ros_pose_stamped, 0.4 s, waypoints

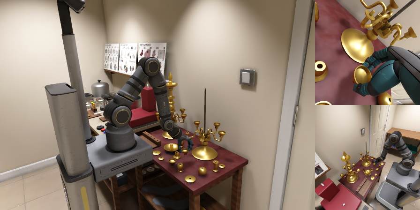R 421 -33 84, 0 0 -100, 97 -25 0, 36, tips 12 14 105, 20 63 105, 6 63 105. Base. Camera -271 -860 704, 51 80 -31, 83 -55 -6
pose: {position: {x: 0.4211, y: -0.0334, z: 0.0841}, orientation: {x: 0.790, y: 0.614, z: 0.000, w: 0.003}}
gripper: {position: 0.0363}
thumb: {thumb_x: 0.0122, thumb_y: 0.0140, thumb_z: 0.1045}
index: {index_x: 0.0200, index_y: 0.0625, index_z: 0.1053}
middle: {middle_x: 0.0057, middle_y: 0.0633, middle_z: 0.1050}
base: {forward: 0.0000, left: 0.0000, turn_left: 0.000}

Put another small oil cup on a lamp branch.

pose: {position: {x: 0.4598, y: -0.0690, z: 0.1779}, orientation: {x: 0.791, y: 0.611, z: 0.014, w: 0.000}}
gripper: {position: 0.0215}
thumb: {thumb_x: 0.0128, thumb_y: 0.0280, thumb_z: 0.1025}
index: {index_x: 0.0190, index_y: 0.0562, index_z: 0.1042}
middle: {middle_x: 0.0048, middle_y: 0.0553, middle_z: 0.1034}
